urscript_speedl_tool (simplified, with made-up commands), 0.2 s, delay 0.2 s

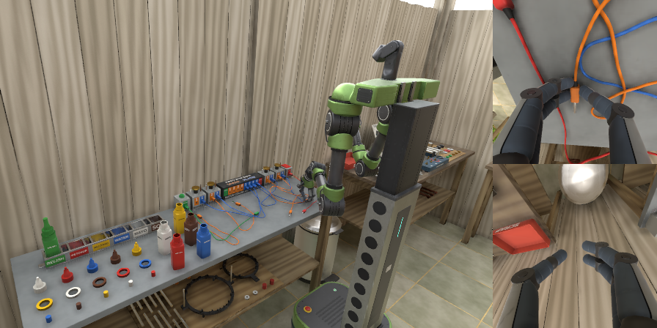R 706 632 2052, -18 90 40, -89 3 -46, 23, tips 0 -21 146, 12 19 147, -12 19 147. L 409 884 1663, 10 99 1, -57 5 82, 8, tips 0 14 145, 12 -10 146, -12 -12 146. Base. Camera 902, 2 38 93, 100 -5 0

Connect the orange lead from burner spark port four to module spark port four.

right: speedl(in_tool([0.000, 0.000, 0.000, 0.00, 0.00, 0.00]), a=5)
right: rq_move(209)
right: set_thumb([0.000, 0.000, 0.000])
right: set_index([0.000, 0.000, 0.000])
right: set_middle([0.000, 0.000, 0.000])
left: speedl(in_tool([0.061, 0.000, -0.022, 0.00, 0.00, 0.00]), a=5)
left: rq_move(255)
left: set_thumb([0.000, 0.000, 0.000])
left: set_index([0.000, 0.000, 0.000])
left: set_middle([0.000, 0.000, 0.000])
set_base([0.000, 0.000, 0.00])
